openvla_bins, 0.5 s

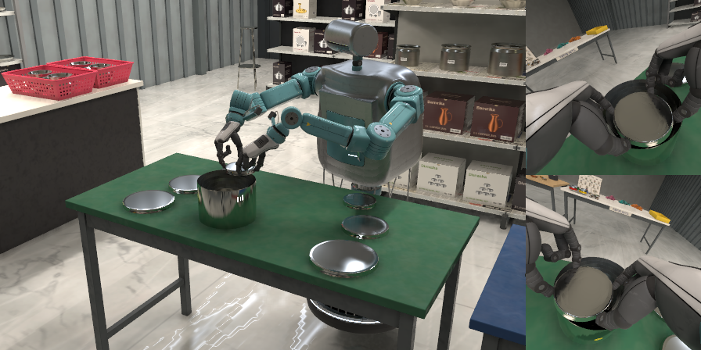R -102 -42 1858, 25 97 5, -80 23 -55, 33, tips 13 13 124, 14 78 125, 6 44 65. L -47 -16 1790, -22 75 62, 80 -23 56, 34, tips 13 -13 124, 14 -79 125, 6 -44 66. Base. Camera 803, -1 -93 -36

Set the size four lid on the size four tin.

98 163 124 127 123 126 47 128 128 128 128 128 128 128 128 128 98 163 125 129 123 126 49 128 128 128 128 128 128 128 128 128 128 128 128
